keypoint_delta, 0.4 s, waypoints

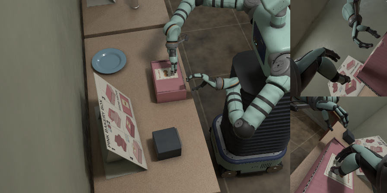R 75 1394 1251, 0 100 -4, -5 -4 -100, 24, tips 13 21 105, 17 58 105, 3 58 105. L 153 1368 1122, -91 40 -13, 42 90 -16, 60, tips 13 -3 104, 18 -75 105, 3 -76 106. Base. Camera 1496, -4 79 61, 100 6 0

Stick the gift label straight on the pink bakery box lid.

R489464568501501540494501469t500483500i500518500m500518500 L500500500502504500498496501t500500500i500500500m500500500 B500500500
